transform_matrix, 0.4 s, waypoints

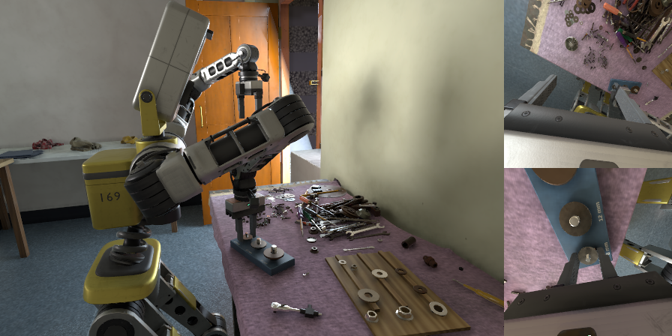R 267 32 38, 0 0 -100, -94 -34 0, 34. L 340 271 373, 0 0 -100, 31 -95 0, 110. Base. Camera 119 -818 472, 19 95 -25, 98 -21 -4
right matrix: 0.342 -0.940 -0.003 0.267 -0.940 -0.342 -0.001 0.032 0.000 0.003 -1.000 0.038; gripper: 0.034
left matrix: 0.952 0.308 -0.005 0.340 0.308 -0.952 0.001 0.271 -0.004 -0.002 -1.000 0.373; gripper: 0.110
base: 0.000 0.000 0.000

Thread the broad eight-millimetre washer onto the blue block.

right matrix: 0.342 -0.940 -0.003 0.267 -0.940 -0.342 -0.001 0.031 0.000 0.003 -1.000 0.040; gripper: 0.049
left matrix: 0.952 0.308 -0.005 0.340 0.308 -0.952 0.000 0.271 -0.004 -0.002 -1.000 0.373
